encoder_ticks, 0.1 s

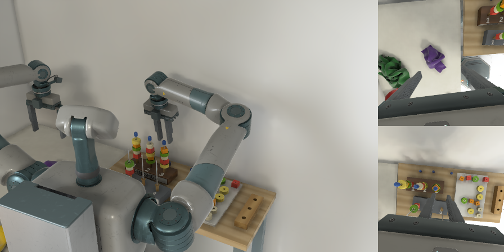R joints 106 8 -86 89 -85 96 -92, 607 55 217, 17 -2 -98, -12 -99 0, 35. L joints -8 116 16 112 117 -86 27, 446 495 229, 0 0 -100, 0 -100 0, 128. Torso joints 611. Base. Camera -693 -616 1090, 80 35 -49, 40 -91 1
3253,2142,1073,3059,1086,3142,999,35,1958,3373,2225,3326,3376,1071,2354,128,611,0,0,2048

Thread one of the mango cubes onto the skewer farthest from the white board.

3234,2206,1055,3052,1064,3139,991,35,1958,3374,2226,3326,3376,1071,2354,128,611,0,0,2048
